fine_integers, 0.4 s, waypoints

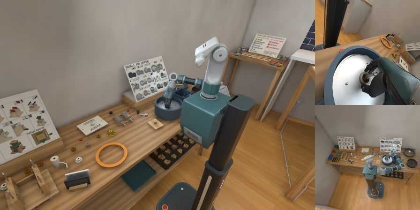R 459 -223 78, 0 1 -100, -36 93 1, 35, tips 14 24 124, 24 73 125, 6 74 125, -10 43 56, -22 42 50. Base. Camera -238 648 815, 57 -61 -55, -70 -71 5
45878,-22332,7757,5761,-30859,-173,3471,1405,2394,12389,2362,7332,12547,630,7399,12540,-998,4301,5567,-2188,4167,5050,0,0,0

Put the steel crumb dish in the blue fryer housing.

45729,-22311,6759,5684,-31166,-306,1953,1662,5015,11584,2140,5847,12221,643,6077,12164,-1011,4326,5557,-2149,4169,5042,0,-2,1
